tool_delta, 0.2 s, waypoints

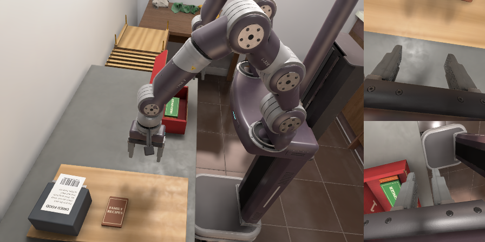R 143 616 897, 13 99 0, 99 -13 -6, 28. L -42 632 468, -5 100 -1, -100 -5 7, 76. Base. Camera 1636, 8 71 70, 99 -11 0

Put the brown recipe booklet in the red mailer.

R500500500 L547523501499502501505 B500500500
